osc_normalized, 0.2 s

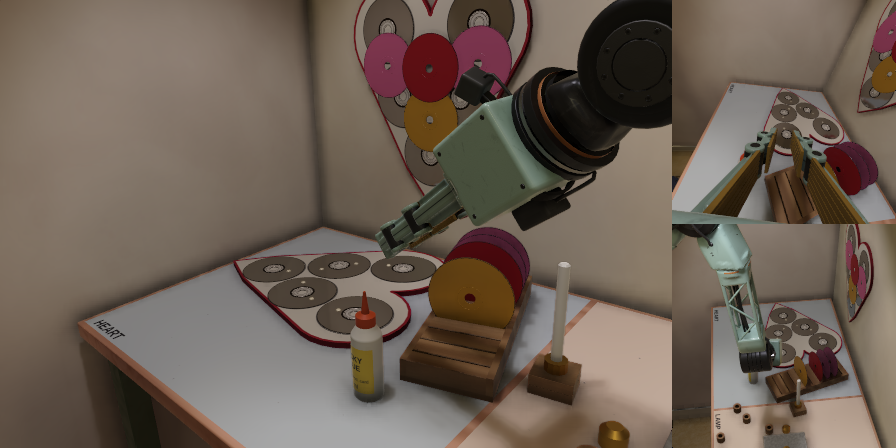R 663 27 191, 18 78 -60, 98 -18 7, 28. Camera 192 -330 411, 67 67 -32, 69 -72 -6

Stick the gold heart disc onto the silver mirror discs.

[0.179, -0.101, -0.009, -0.149, 0.034, 0.159, 0.77]
